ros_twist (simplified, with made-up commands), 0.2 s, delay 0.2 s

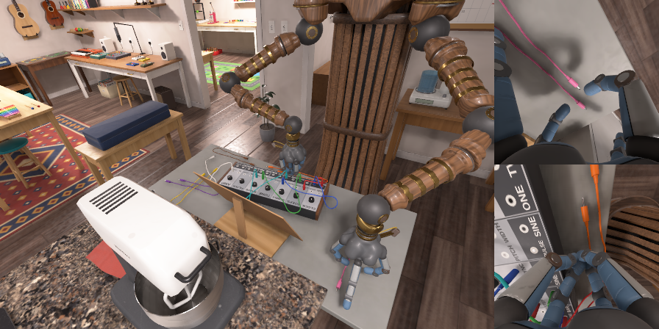R 410 -148 39, 0 1 -100, -69 73 1, 0, tips 0 -5 177, 11 1 181, 14 14 182, 3 10 172. L 775 282 58, 0 0 -100, -10 99 0, 44, tips 0 32 163, 146 0 158, 0 -32 163, -146 0 157. Base. Camera 1343 325 879, -62 -51 -59, -58 81 -9

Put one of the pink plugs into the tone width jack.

right_twist: {linear: {x: -0.015, y: 0.000, z: 0.123}, angular: {x: 0.00, y: 0.00, z: 0.00}}
right_gripper: {position: 0.014}
right_thumb: {thumb_x: 0.000, thumb_y: -0.008, thumb_z: 0.001}
right_index: {index_x: 0.012, index_y: 0.001, index_z: 0.004}
right_middle: {middle_x: 0.000, middle_y: 0.016, middle_z: 0.004}
right_ring: {ring_x: -0.013, ring_y: -0.013, ring_z: 0.001}
left_twist: {linear: {x: -0.002, y: 0.001, z: 0.001}, angular: {x: 0.00, y: 0.00, z: 0.00}}
left_gripper: {position: 0.044}
left_thumb: {thumb_x: 0.000, thumb_y: 0.000, thumb_z: 0.000}
left_index: {index_x: 0.000, index_y: 0.000, index_z: 0.000}
left_middle: {middle_x: 0.000, middle_y: 0.000, middle_z: 0.000}
left_ring: {ring_x: 0.000, ring_y: 0.000, ring_z: 0.000}
cmd_vel: {linear: {x: -0.002, y: 0.000}, angular: {z: 0.00}}
